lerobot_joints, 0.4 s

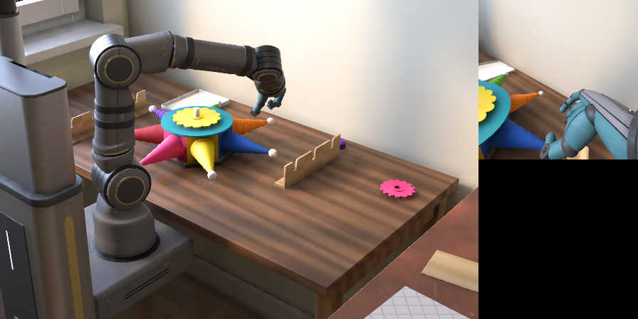R joints 21 -7 -10 110 41 59 -40, 432 -83 145, 0 39 -92, 100 0 0, 27, tips 13 12 91, 13 66 92, 5 36 62. Torso joints 308. Base. Camera -807 -1057 844, 68 57 -46, 65 -76 1
{"j1.pos": 21.0, "j2.pos": -6.7, "j3.pos": -10.3, "j4.pos": 110.0, "j5.pos": 41.0, "j6.pos": 59.0, "j7.pos": -40.1, "grip.pos": 33, "thumb_x.pos": 13.2, "thumb_y.pos": 12.2, "thumb_z.pos": 90.6, "index_x.pos": 13.2, "index_y.pos": 66.3, "index_z.pos": 91.6, "middle_x.pos": 5.5, "middle_y.pos": 36.4, "middle_z.pos": 62.5, "t1.pos": 307.8, "forward.pos": 0.0, "left.pos": 0.0, "turn_left.pos": 0.0}

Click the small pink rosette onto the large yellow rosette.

{"j1.pos": 21.1, "j2.pos": -6.6, "j3.pos": -10.3, "j4.pos": 110.0, "j5.pos": 41.0, "j6.pos": 59.0, "j7.pos": -40.1, "grip.pos": 33, "thumb_x.pos": 13.2, "thumb_y.pos": 12.1, "thumb_z.pos": 90.7, "index_x.pos": 13.9, "index_y.pos": 66.3, "index_z.pos": 91.6, "middle_x.pos": 5.5, "middle_y.pos": 36.5, "middle_z.pos": 61.8, "t1.pos": 307.7, "forward.pos": 5.1, "left.pos": -23.5, "turn_left.pos": 0.0}
